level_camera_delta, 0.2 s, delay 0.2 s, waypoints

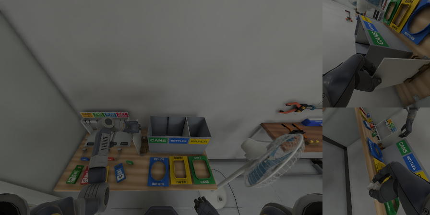R 210 806 74, 0 90 44, -79 -27 55, 14, tips 16 27 125, 21 55 126, 4 57 126, -13 51 123, -28 51 109. L -179 628 449, 0 86 51, -100 0 0, 0, tips 15 -40 124, 21 -52 125, 5 -52 124, -13 -51 122, -28 -50 109. Base. Head 0 42. Camera 1649, 0 67 74, 100 0 0

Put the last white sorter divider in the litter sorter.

R500500500500500500486t500505499i500498499m500499500r500499499l500500500 L501447499500500500500t505466481i498519490m500508496r501506497l500499500 B500500499 E499499
